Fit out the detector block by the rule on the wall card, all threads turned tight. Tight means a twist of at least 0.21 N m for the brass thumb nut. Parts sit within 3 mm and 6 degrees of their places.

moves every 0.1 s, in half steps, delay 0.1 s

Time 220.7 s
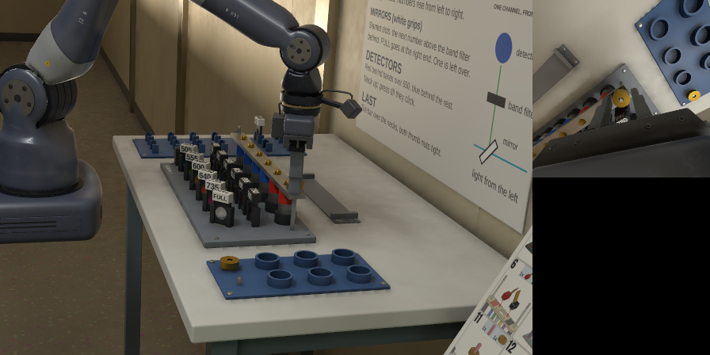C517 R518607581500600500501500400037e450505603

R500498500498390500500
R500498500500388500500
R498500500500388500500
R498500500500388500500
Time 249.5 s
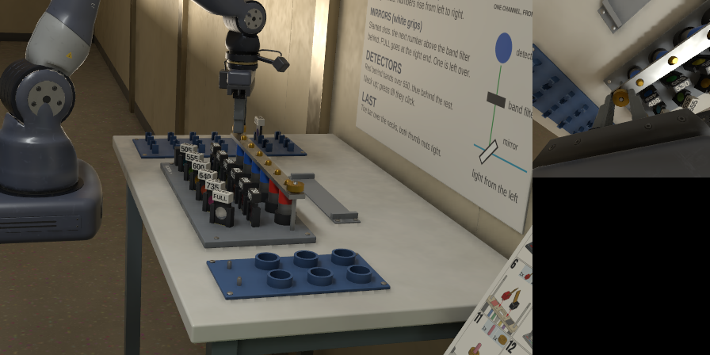C517 R492606672500600500491500400027e434497637

R500500498500602500500
R500500498502610500500
R500500498502610500500
R500500498502612500500
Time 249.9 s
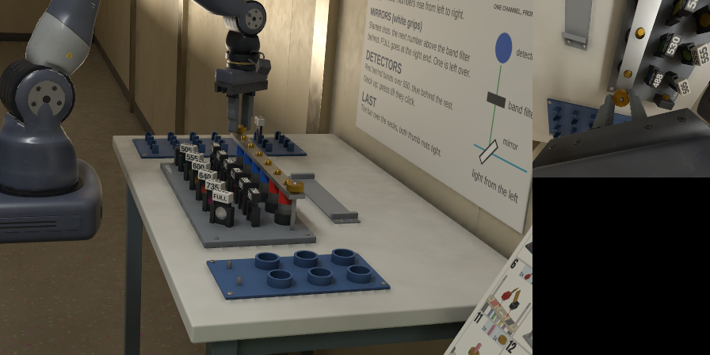C517 R492606672500600500426500433027e434497637

R500500498502612500500
R500500498502614500500
R500500498502612500500
R500500498502614500500
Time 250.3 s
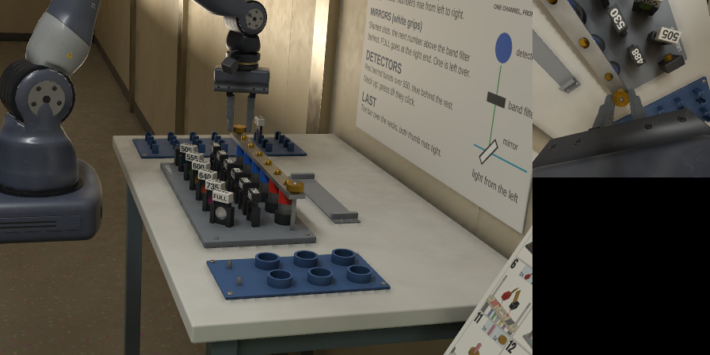C517 R492606672500600500401500511027e434497637

R500500498502614498500
R500500498502614498500
R500500498502612500500
R500500498500614500500
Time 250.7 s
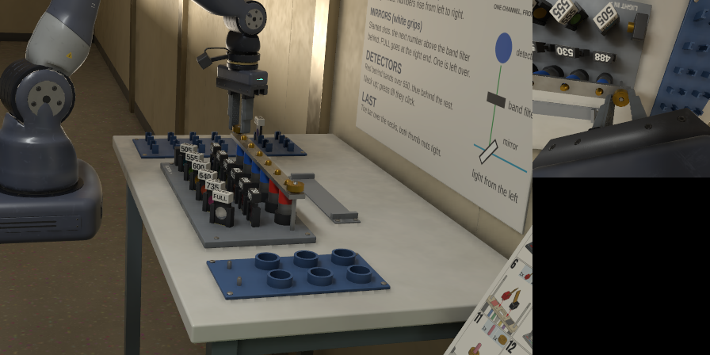C517 R492606672500600500442500582027e434497637

R500500498500614500500
R500500498502612500500
R500500498502612498500
R500500498502612498500
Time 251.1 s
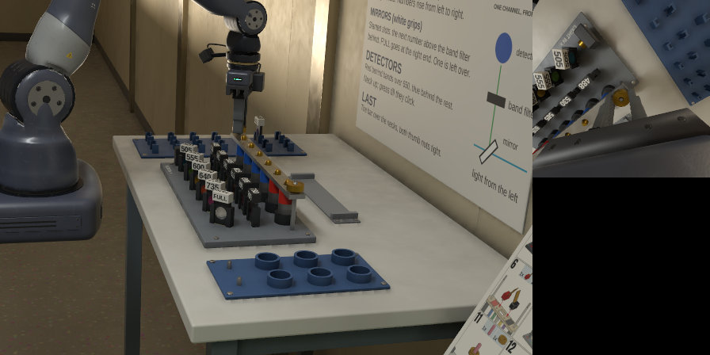C517 R492606672500600500522500597027e434497637

R500500498502614500500
R500500498502612500500
R500500498502614498500
R500500498500612498500
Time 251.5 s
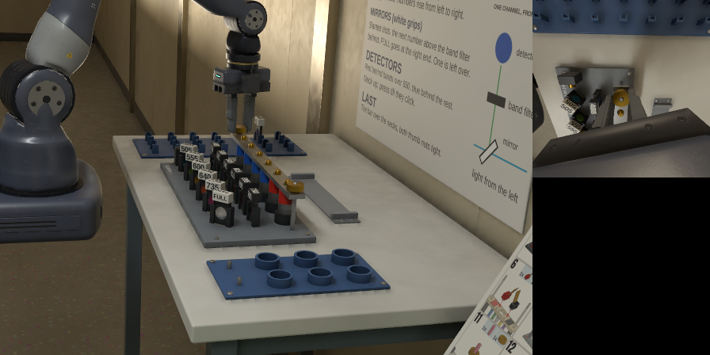C517 R492606672499600500588501548027e434497637

R500500498502614498500
R500500498502610498500
R500500498500610500500
R500500498500612500500
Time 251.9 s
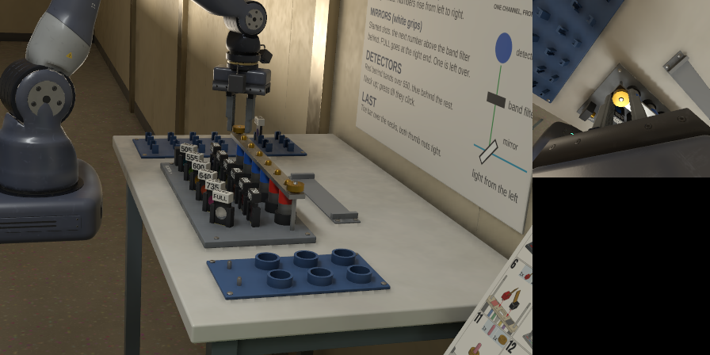C517 R492606672500600500594500466027e434497637

R500500498500588498500
R500500498500544498500
hold
hold
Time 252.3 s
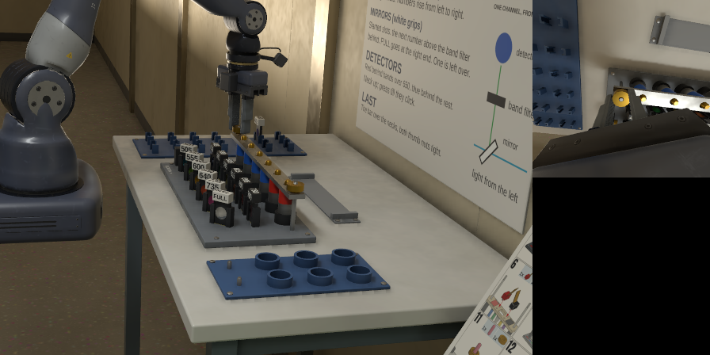C517 R492606672500600500565500424027e434497637

R500500498500500500510
hold
hold
hold
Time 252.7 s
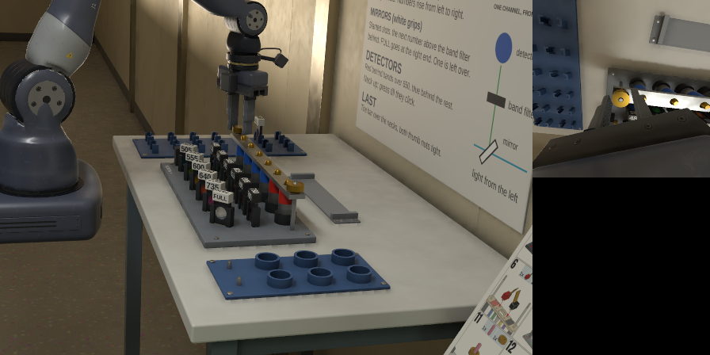C517 R492607672499600500565500424037e434498637

R498498498500492498500
R498498498500452500500
R500498500500410500500
R500500500500392500500
R500500498500390500500
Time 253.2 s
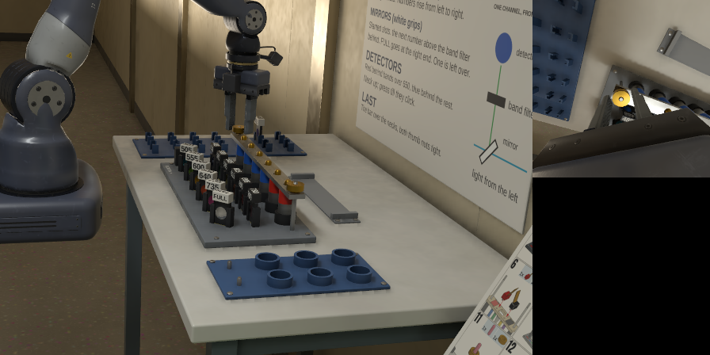C517 R492606672500600500587500451037e434497637

R500498498500388500500
R500498498500388500500
R498498498500388500500
R498500498500388500500
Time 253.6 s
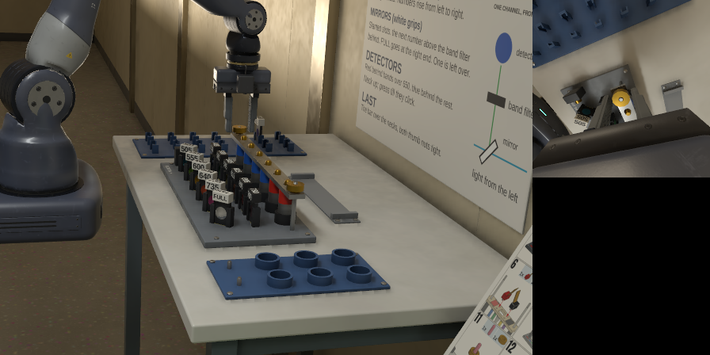C517 R492606672500600500595500532037e434497637

R500500498500388500500
R500498498498388500500
R500498500498388500500
R498498500500386500500
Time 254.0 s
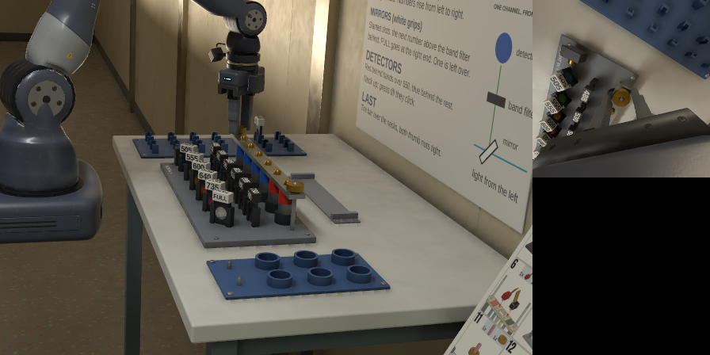C517 R492606672500600500539500592037e434497637

R498500498500388500500
R500500498500388500500
R500500498500386500500
R500498498498386500500
